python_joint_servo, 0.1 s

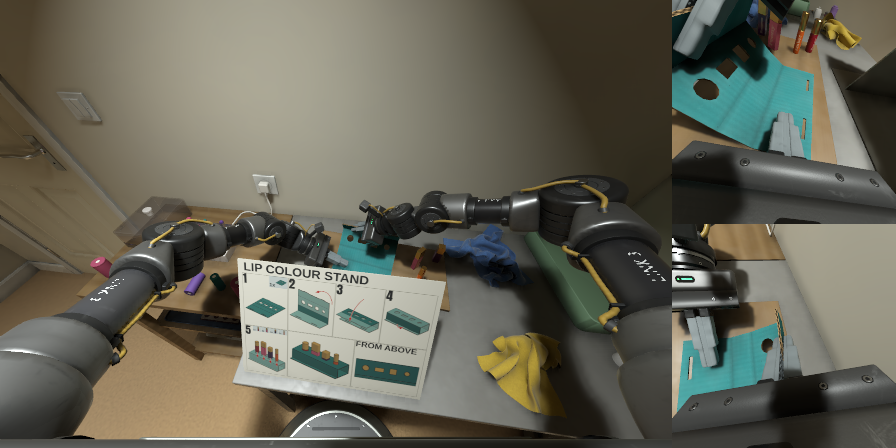R joints 84 27 -113 91 -16 -16 -118, 654 -67 897, 50 54 -68, 86 -28 42, 2. L joints 67 14 -102 56 -25 45 -138, 562 -26 829, -20 -87 -45, -97 23 -1, 0. Torso joints 760. Base. Camera 129 0 1457, 70 0 -72, 0 -100 0
right.servo_j([1.461, 0.477, -1.978, 1.580, -0.287, -0.275, -2.063])
right.gripper.move(0.002)
left.servo_j([1.169, 0.241, -1.784, 0.970, -0.441, 0.779, -2.405])
left.gripper.move(0.000)
torso.move(0.760)
base.move(0.000, 0.000, 0.000)

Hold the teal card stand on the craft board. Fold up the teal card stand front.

right.servo_j([1.471, 0.480, -1.969, 1.569, -0.301, -0.247, -2.049])
right.gripper.move(0.013)
left.servo_j([1.167, 0.236, -1.792, 0.960, -0.445, 0.776, -2.406])
base.move(0.000, 0.000, -0.001)
